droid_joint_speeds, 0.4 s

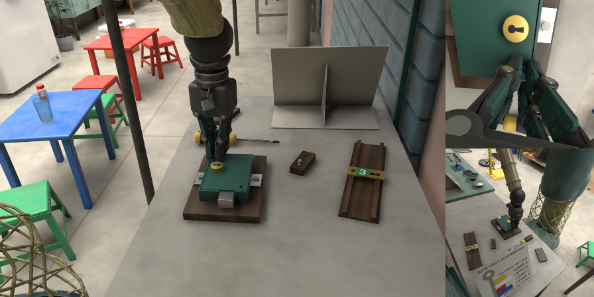R joints 123 14 40 109 -62 -46 6, 663 -6 860, -1 0 -100, -89 45 2, 8. Torso joints 612. Camera 638 -699 1276, 4 85 -52, 99 -10 -8

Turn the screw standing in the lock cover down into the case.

[0.20, -0.24, -0.30, -0.01, 0.42, 0.29, 1.72, 1.00, -0.005]
